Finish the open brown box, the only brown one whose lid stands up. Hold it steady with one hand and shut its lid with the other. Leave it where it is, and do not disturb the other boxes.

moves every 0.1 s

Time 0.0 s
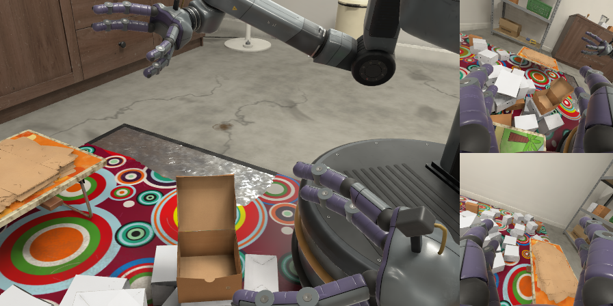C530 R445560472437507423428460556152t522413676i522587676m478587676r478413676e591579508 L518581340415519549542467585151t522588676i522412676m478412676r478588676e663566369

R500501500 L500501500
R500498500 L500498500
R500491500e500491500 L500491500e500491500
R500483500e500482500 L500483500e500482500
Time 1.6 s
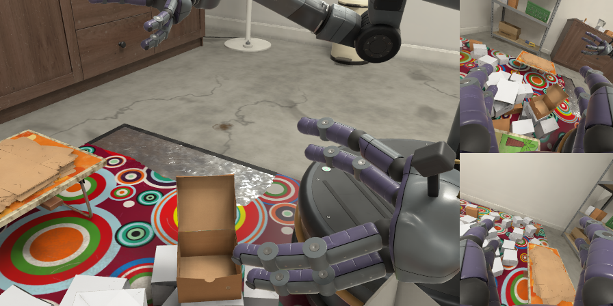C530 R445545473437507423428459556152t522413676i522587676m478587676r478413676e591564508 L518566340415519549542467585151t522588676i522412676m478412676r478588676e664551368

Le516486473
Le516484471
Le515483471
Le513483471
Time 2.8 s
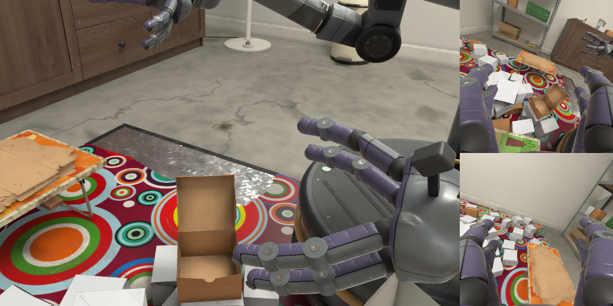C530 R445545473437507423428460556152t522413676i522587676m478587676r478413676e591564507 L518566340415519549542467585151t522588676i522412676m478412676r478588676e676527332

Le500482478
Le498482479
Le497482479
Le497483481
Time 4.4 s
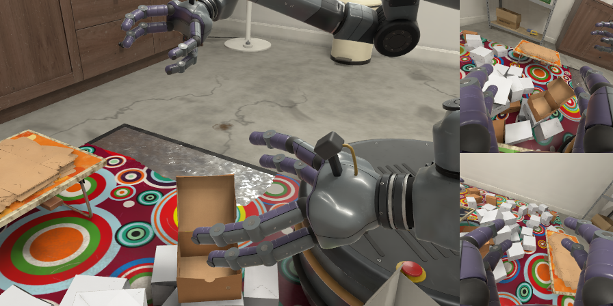C530 R459563467445526420417468546104t522435676i522558676m478558676r478442676e602561511 L506581363416530545539474588151t522588676i522412676m478412676r478588676e647509293

R509514496502498496500t500508500i500488500m500488500r500512500 L499515515497498497500
R509514497502498496500t500509500i500488500m500488500r500512500 L501514514497498497500e476496490
R509514497502498496500t500509500i500488500m500488500r500512500 L500514514497498498500
R510515496502498496500t500509500i500488500m500488500r500512500 L500515515497498497500
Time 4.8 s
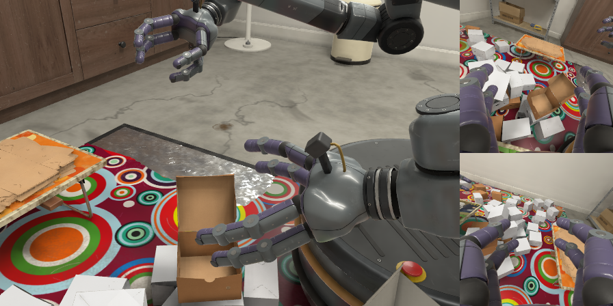C530 R463569465449531420414472543079t522446676i522544676m478544676r478456676e605560512 L506588369416535541534477591151t522588676i522412676m478412676r478588676e637508288

R513521495503498495500t500509500i500488500m500488500r500512500 L503521522495497496500e484516501
R517528494504497493500t500511500i500488500m500488500r500512500 L506528528493496495500e487527507
R519532493505496491500t500512500i500495500m500495500r500505500 L510533533493494494500e490536514
R519535492505496491500t500512500i500495500m500495500r500505500 L512536534492493492500e494541520
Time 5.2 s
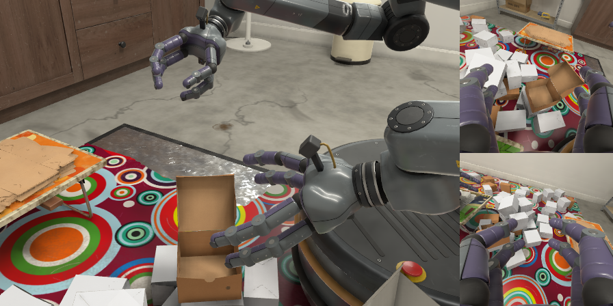C530 R471581462457541420410479538054t522460676i522533676m478533676r478467676e608558514 L509600381416545530525484595151t522588676i522412676m478412676r478588676e631520291

R519536492506496491500t500512500i500497500m500497500r500503500 L515537535491491491500e498546528
R519537492506495490500t500501499i500495499m500495499r500505499 L517537533491489491500
R518537493505495490500t500501500i500499500m500499500r500501500 L516536531490488491500
R517537494505496491500t500502500i500498500m500498500r500502500 L515535530490488491500
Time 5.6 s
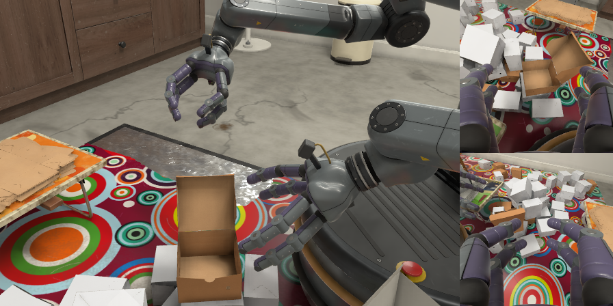C530 R480598459469553421405490530045t522465676i522529676m478529676r478471676e608557517 L515617395420559508508497600151t522588676i522412676m478412676r478588676e632540307

R516534494505497492500t500507500i500494499m500494499r500506499 L512531526491488492500e509540551
R513530495505497492500t500501500i500501500m500501500r500499500 L510527522492489493500e509533550
R510525497504497493500t500502500i500502500m500502500r500498500 L507521518494491493500
R507520497503498495500 L505516514495493495500
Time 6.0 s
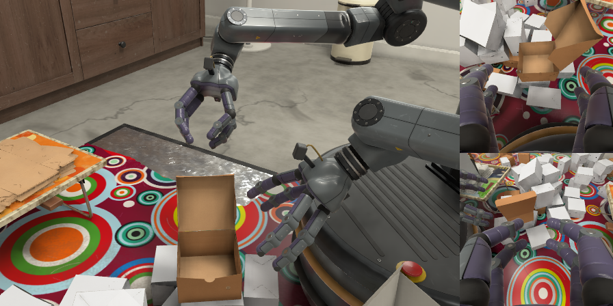C530 R485610457479560423403499526041t522469676i522529676m478529676r478471676e607556519 L520628403426567490493507599151t522588676i522412676m478412676r478588676e634555327

R505513498502499497500 L503510508497495497500
R502505499
hold
hold
hold
